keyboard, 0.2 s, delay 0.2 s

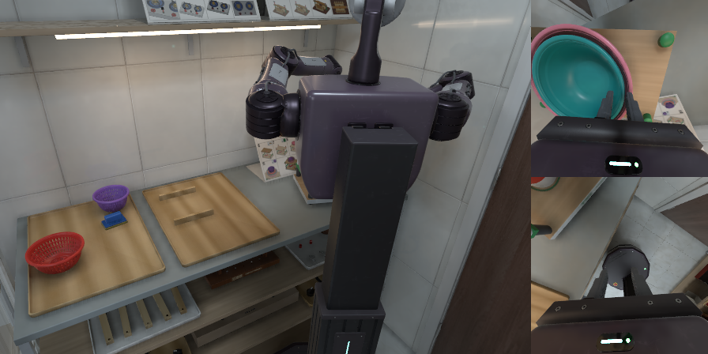R 347 661 1126, 0 100 0, 91 0 -42, 42. L 266 536 1397, 16 99 5, -98 16 -14, 22. Base. Camera 823, 1 48 88, 100 -2 0

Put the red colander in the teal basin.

L> a2 f1 s1
